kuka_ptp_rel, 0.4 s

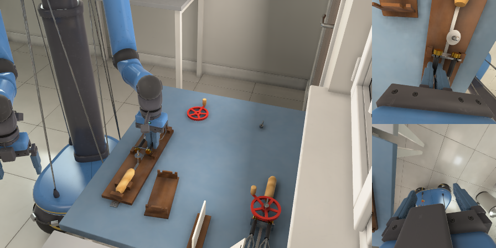R joints -11 29 80 0 -109 11, 588 -112 859, 0 0 -100, 0 -100 0, 94. L joints 10 8 100 0 -108 140, 473 287 801, 0 0 -100, -49 -87 0, 11. Torso joints 652. Camera 1436 212 1631, -77 15 -61, 19 98 0

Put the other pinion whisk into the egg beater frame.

R: PTP_REL {A1 -0.01, A2 0.03, A3 -0.06, A4 -0.01, A5 0.01, A6 0.01}
L: PTP_REL {A1 -0.09, A2 0.16, A3 -0.46, A4 -0.26, A5 -0.02, A6 0.00}
L: GRIP(25.6)
